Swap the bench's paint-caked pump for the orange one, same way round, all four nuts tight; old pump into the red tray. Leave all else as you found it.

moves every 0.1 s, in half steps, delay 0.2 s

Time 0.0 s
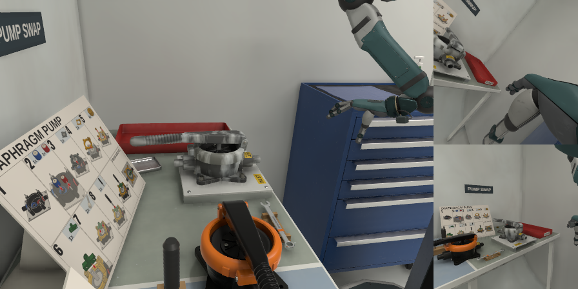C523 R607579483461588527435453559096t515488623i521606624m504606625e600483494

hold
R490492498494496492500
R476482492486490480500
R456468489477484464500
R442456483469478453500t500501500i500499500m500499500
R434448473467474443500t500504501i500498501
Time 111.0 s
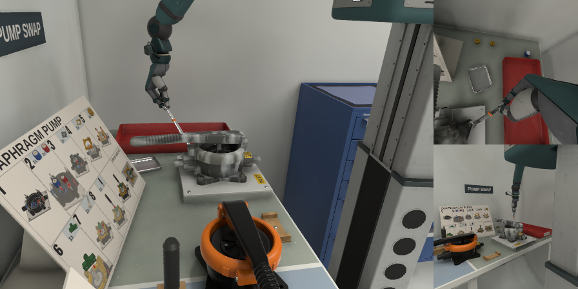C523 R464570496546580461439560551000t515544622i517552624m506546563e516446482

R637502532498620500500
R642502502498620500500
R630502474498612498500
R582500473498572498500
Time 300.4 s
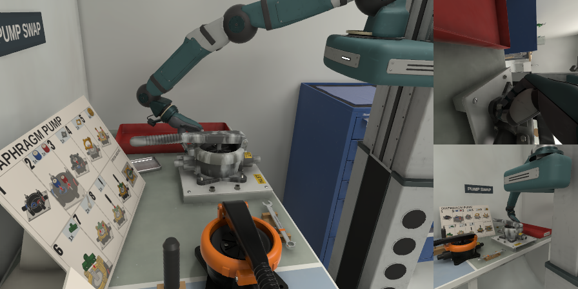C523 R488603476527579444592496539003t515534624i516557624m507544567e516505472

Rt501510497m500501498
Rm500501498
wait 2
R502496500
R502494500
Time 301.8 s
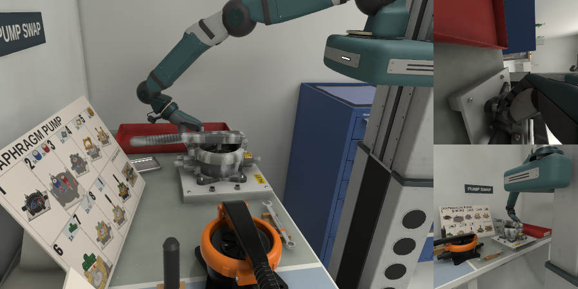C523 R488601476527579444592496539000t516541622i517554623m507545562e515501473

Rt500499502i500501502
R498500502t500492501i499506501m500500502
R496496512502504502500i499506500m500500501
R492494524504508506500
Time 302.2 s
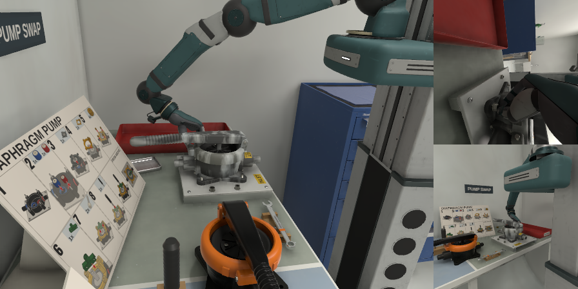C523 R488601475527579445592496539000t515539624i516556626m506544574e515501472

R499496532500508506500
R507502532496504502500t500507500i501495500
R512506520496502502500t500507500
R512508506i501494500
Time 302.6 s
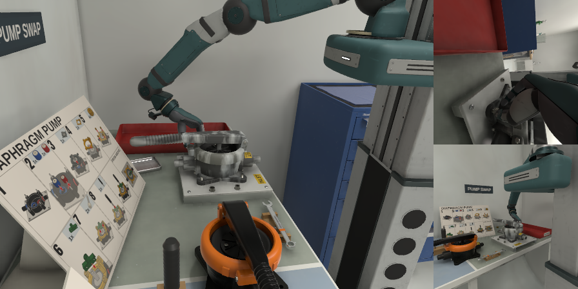C523 R487600480522580445593498535006t515532625i515561625m506544575e516500475

R512506498500500500500t500506500i500494500
R510504494t500505500i500495500
R506502494t501506498i501494498m500500499
R504502492t502517493i503483493m500500497
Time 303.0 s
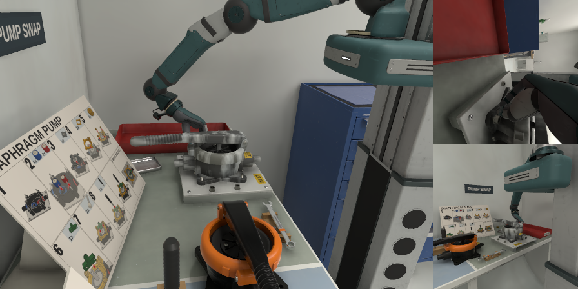C523 R490601482521579443594500534000t515539625i516555626m506544575e516499478

R502504492502500500500t502521491i504479491
R502506490t501512496i502488496m500500497
Rt501503499i501496499m500500497
Rt501502499i501497499m500500497
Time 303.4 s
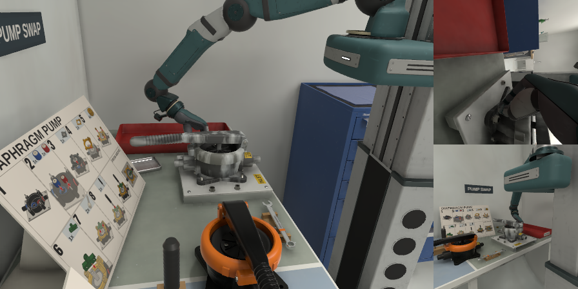C523 R491602481521580443594499535000t515542624i517552625m506544572e516498477

R500500500500500500500m500500497
Rm500500497
R500500498m500500499
R498502492502500498500
R496504488502498498500
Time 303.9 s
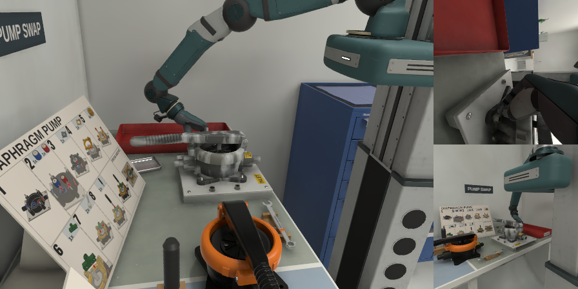C523 R491603480522580444594499535000t515541624i517552626m506544568e516498476

R496504490502498500500t500503499
Rt499500499i500496498
Ri501495498
hold
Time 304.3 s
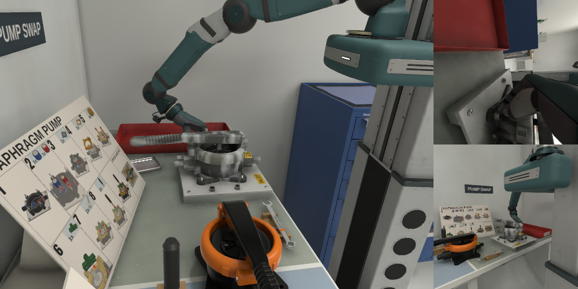C523 R490603479523580445594498535000t516544623i517554626m506544568e515499475

Rt499498500i501495499
R494502496
R488502494
Ri501495499
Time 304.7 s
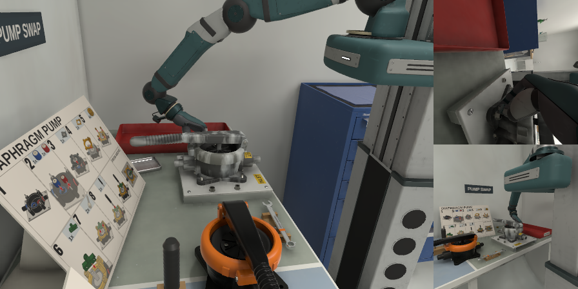C523 R490603478522580445594498535000t516545622i517555626m506544568e515499475

R492502498502500500500t499500499i502489496m500500501
R496502498t501512494i505476489
Rt503522486i507465479m500500499
Rt502519488i507469483m501500497
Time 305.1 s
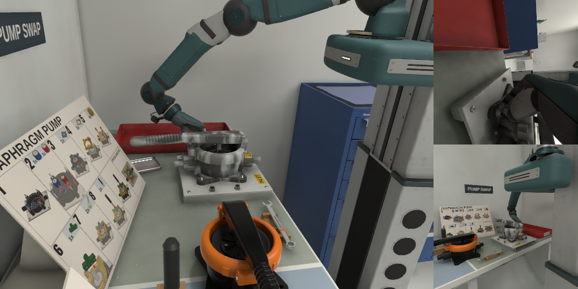C523 R489603478523581446593498536000t516548620i518556627m506544568e515500474

R494502498t501511493i506478490
R490500496t498485503i501502501m500499507
R490500496i501503501
Rt499483503
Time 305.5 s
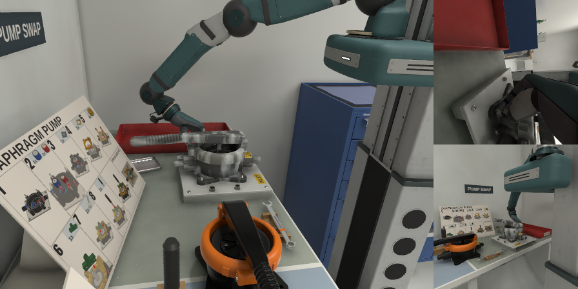C523 R489603478523581446593497536000t516549619i516555626m507544566e515501474

R496504498t498483504i501500501
R498504498500500500500t498483505i500499500
Rt499485506i500497500
Rt501497501i501492497
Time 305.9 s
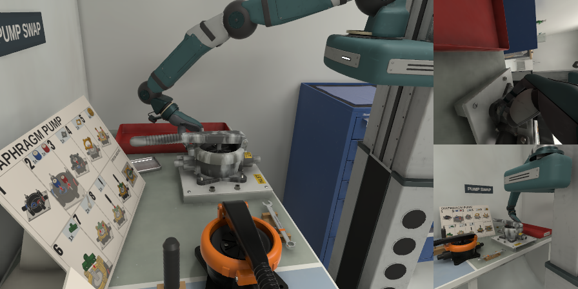C523 R487603478523581446593497536000t515540619i517558627m506543574e516502473

Rt501502500i501491497m500500498
Ri501492497
R500500500t500503500i500494498m500500498
Rt500503500i500493498m500500498
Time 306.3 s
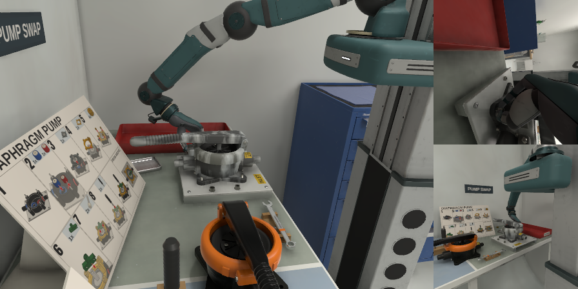C523 R487603477523581446593497536001t515532622i518553626m506543573e516503473

R496500496t500504500i500492498
R492500494t500504500i501491497m500501498
R492500494500498500500t501505499i502490496
Rt501505499i502488495
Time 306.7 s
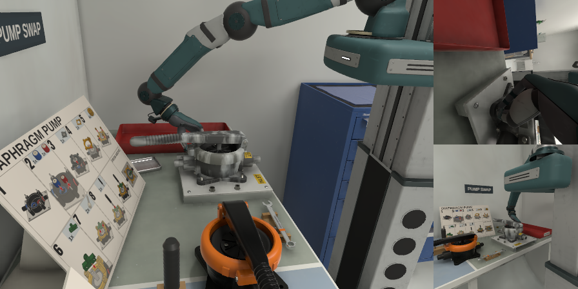C523 R487603477523581446593497536000t515536622i517552626m506543571e516503473

Rt501506499i502485494m500500499
R500502496t500503500i501485495
Rt499497502i500491497
Rt499495502
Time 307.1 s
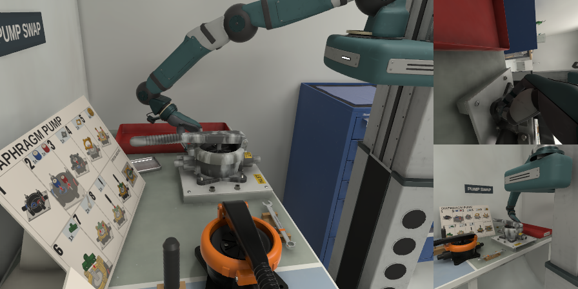C523 R486603477524581446593497536000t516541621i518553626m506544570e516504473

R500502496t499496501i500490497m500500501
R498502492502500500500t500500499i501488496
R496502488t500502499i501487495
Rt501503499i502484495m500500499
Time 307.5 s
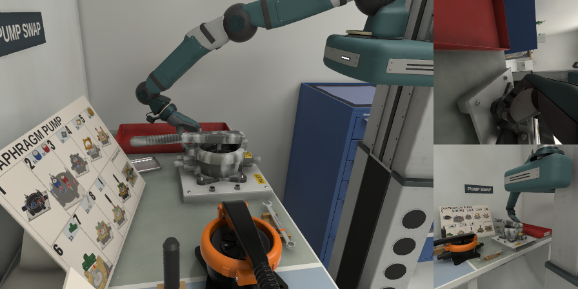C523 R486603477524581447593497536000t515538623i517555627m506544570e516504472

Rt500503499i501482493m500500499
R506506492500500498500t500504499i501479493
Rt500504499i500477492
Ri501475491m500500499
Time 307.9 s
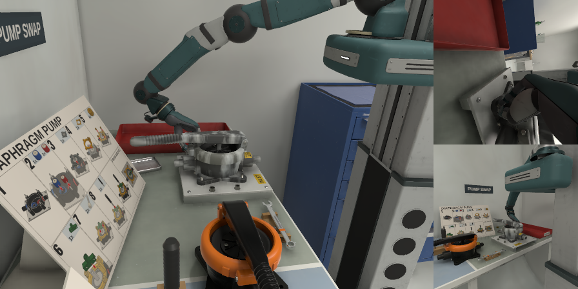C523 R484602476524582448593497537000t516541622i518560628m506544569e516505471

Rt500503499i502474491
Rt500503499i503473490
R506506504t500501499i498475490
R498502516496502500500t500493502i496484494m500500502
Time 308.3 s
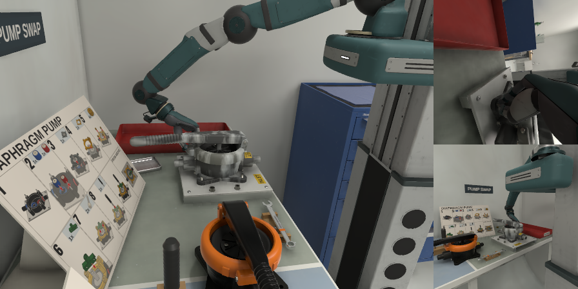C523 R484602476524582448593496537000t516545621i522561628m506544568e516505471

R498496526496504502500t499485504i492498497m500500505
R505492534t499484504i492516501m500500506
R511484536494504502500i497515501
R514484526i498509500
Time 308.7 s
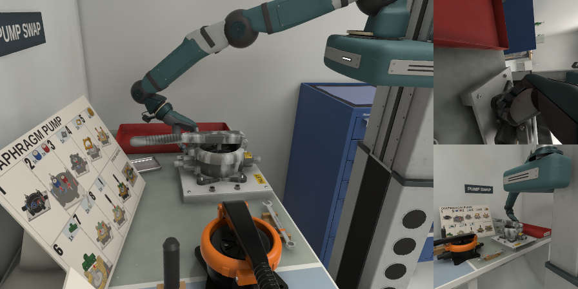C523 R483601476524582447593496537000t515536623i518553625m506544571e517508471

R512486512498502500500
hold
R500498500
hold
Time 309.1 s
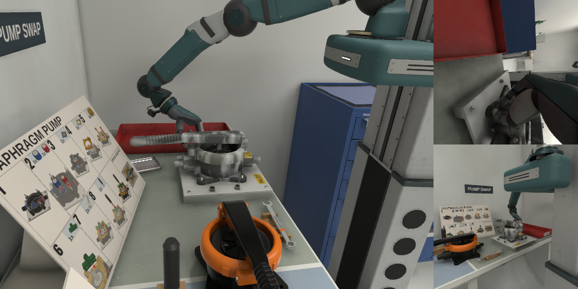C523 R486598481522580445594498535011t515528624i516565625m506544574e516501476

R500500496
hold
hold
R506508482498494498500
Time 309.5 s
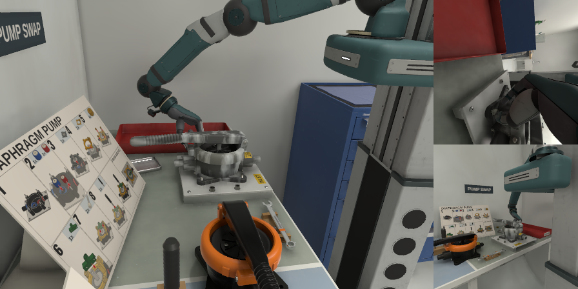C523 R486598481522580445594498535012t515528624i516565625m506544574e516501476

R511516468496490496500
R511522470
R510524486
R506518498
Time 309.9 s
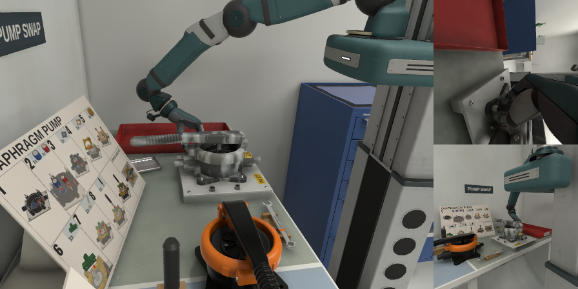C523 R487600476526579444592497539012t515528624i516565625m506544574e515501474

hold
R500500500500500500500
hold
hold
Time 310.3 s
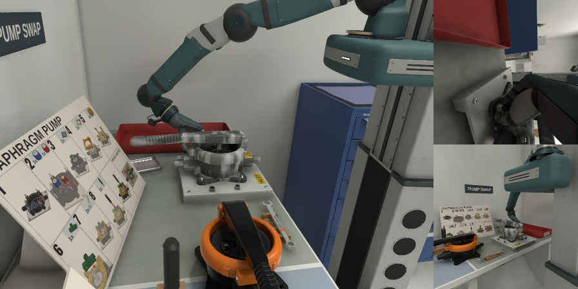C523 R488603476526579444592497539012t515528624i516565625m506544574e516504472

hold
hold
R500500502
hold
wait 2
